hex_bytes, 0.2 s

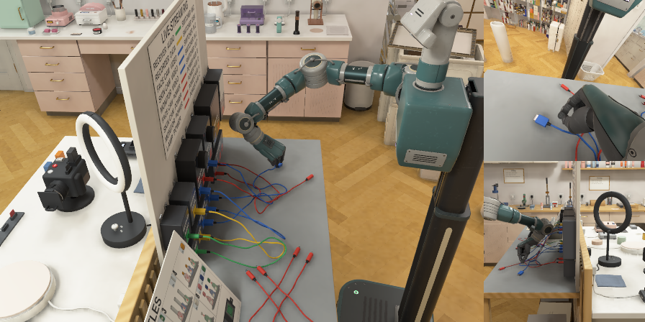R 102 913 1274, 14 94 32, 88 2 -47, 0, tips 9 48 121, 19 47 123, 6 45 62, -10 42 55, -22 42 50. Base. Camera 972, -2 58 81, 100 3 0

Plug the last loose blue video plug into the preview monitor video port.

81F7D38247B67D9814F917F57748107F888280B8007D785A80180484080B7E2833800800800
